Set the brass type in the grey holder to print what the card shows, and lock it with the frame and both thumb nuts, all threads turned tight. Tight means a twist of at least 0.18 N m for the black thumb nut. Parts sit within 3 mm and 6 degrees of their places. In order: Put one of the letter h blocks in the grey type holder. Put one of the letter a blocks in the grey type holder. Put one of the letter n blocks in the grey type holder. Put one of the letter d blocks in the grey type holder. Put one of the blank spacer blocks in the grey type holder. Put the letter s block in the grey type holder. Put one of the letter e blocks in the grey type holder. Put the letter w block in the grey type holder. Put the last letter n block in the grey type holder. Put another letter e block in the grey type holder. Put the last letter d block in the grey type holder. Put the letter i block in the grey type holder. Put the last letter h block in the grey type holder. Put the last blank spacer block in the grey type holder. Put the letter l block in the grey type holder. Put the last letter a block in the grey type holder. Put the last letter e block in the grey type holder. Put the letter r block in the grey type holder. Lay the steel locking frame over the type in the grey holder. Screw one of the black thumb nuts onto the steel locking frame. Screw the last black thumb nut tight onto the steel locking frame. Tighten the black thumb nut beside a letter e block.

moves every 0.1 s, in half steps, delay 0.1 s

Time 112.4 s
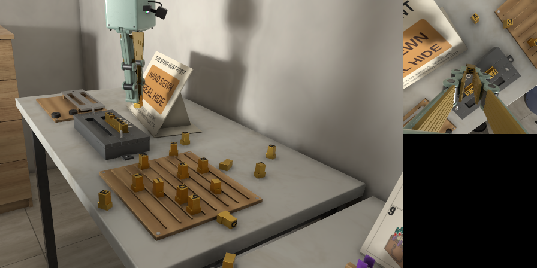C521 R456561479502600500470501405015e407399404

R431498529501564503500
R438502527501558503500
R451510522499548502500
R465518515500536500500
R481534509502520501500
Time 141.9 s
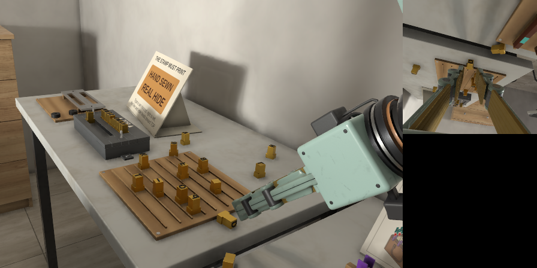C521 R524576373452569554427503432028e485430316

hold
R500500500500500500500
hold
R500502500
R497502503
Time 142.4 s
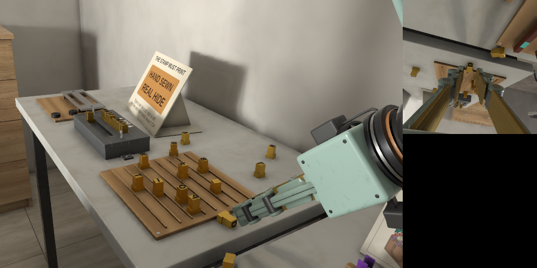C521 R524577373452569554427503432028e486431316

R492510509498500499500
R486520516496500498500
R481528522496500498500
R478532525496502498500
R481526522496502498500
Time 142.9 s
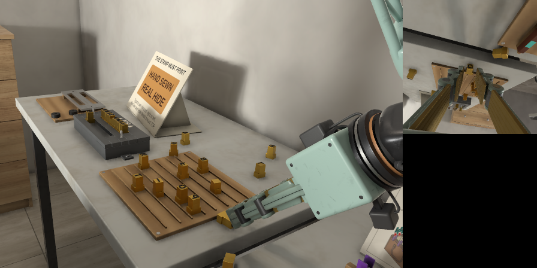C521 R522581376453570553427502432028e486432319

R487516514
hold
hold
hold
R500500500498500499472
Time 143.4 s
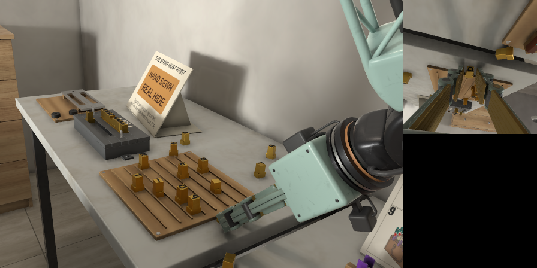C521 R519585380454571553426502433028e485432322

hold
hold
hold
hold
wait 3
R500482500
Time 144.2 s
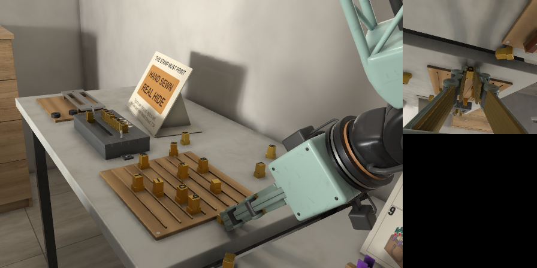C521 R519585380454572552426501433015e485432322

R499458502501498498500
R493424506505496493500
R486404516510490487500
R465418539518476479500
R445450561527462473500
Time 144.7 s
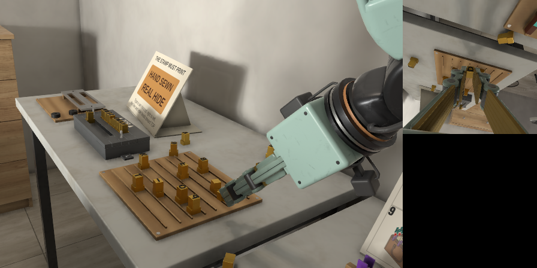C521 R517571381457572554428509431015e479419322

R431480579533452469500
R425490581537450466500
R424496584538448462500
R424496584539448460500
R425496585537450460500
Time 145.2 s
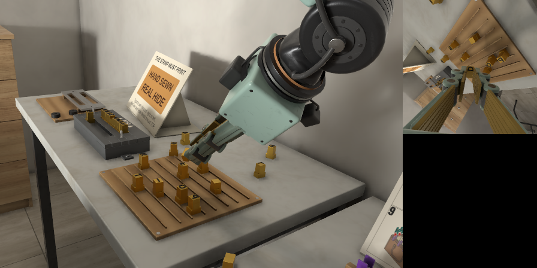C521 R499563401457570556471548417015e469408334

R423496586537450460500
R421498585536448459500
R422498584536448457500
R424496584535448456500
R424496584535448454500
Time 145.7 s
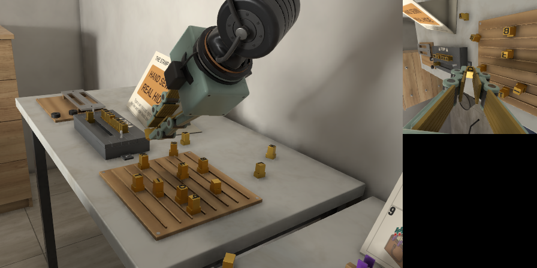C521 R479563424457569558533572439015e460403349

R421496585535446454500
R424498584535446454500
R424496584533446454500
R424496584534446452500
R422496584534448452500
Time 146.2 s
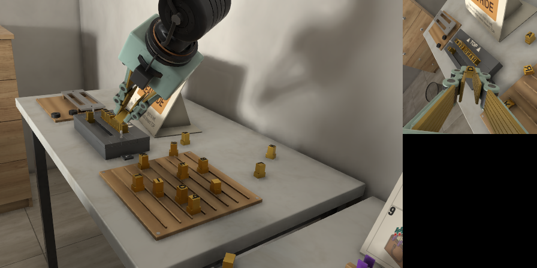C521 R458562446457569558581558491015e447399366

R424496583533448454500
R431498577533450455500
R440500567528456462500
R450504554523464468500
R462512542517474477500
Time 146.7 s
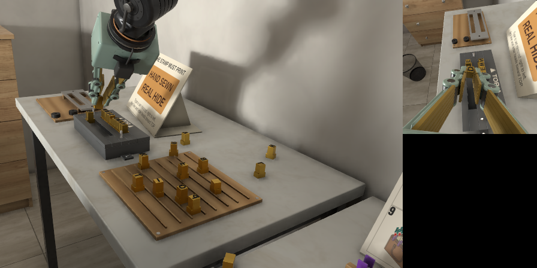C521 R439561467459571558589515544015e433397381

R475524528514482484500
R487540514
R496548505503498499500
R502538501
R501524498
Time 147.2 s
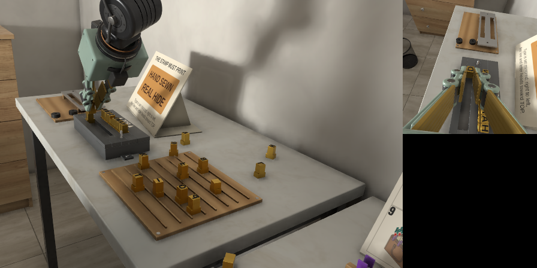C521 R433568474460570558582499557015e431402388

hold
R500502500
hold
hold
R499508502
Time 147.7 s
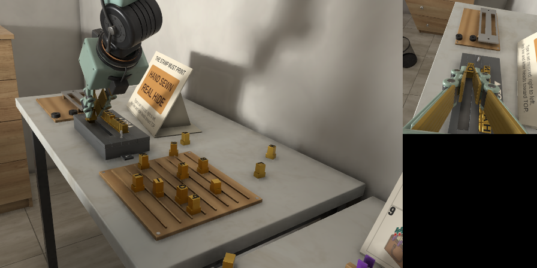C521 R433572474460571558582499557015e433404389

R498518504
R498520505
R496516505
R497508501
hold
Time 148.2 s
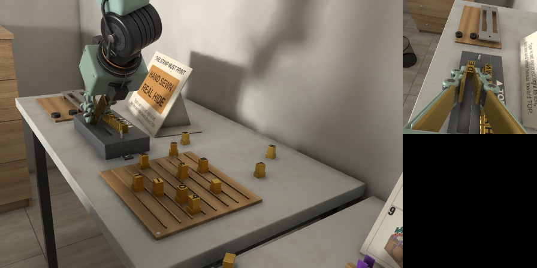C521 R433575475460570558582499557015e434408391

hold
R499502502498500499510
R499502502500500500505
R500502500500500500500
R500502500
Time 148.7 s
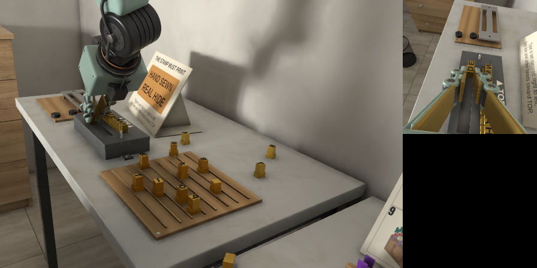C521 R433576475460570559582499557018e434408391

R499496502
R500482500
R501466498
R502458496
R505460493497502503508
